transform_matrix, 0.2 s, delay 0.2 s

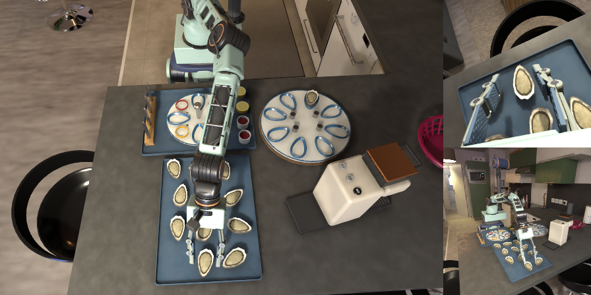R 854 12 83, 55 -7 -83, -15 -99 -1, 60. Base. Camera 1064 61 973, -54 1 -84, 3 100 -1
matrix: 0.825 -0.145 0.546 0.854 -0.127 -0.989 -0.071 0.012 0.550 -0.011 -0.835 0.083; gripper: 0.060
base: 0.000 0.000 0.000

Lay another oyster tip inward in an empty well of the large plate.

matrix: 0.822 -0.172 0.543 0.842 -0.150 -0.985 -0.085 0.011 0.550 -0.012 -0.835 0.051
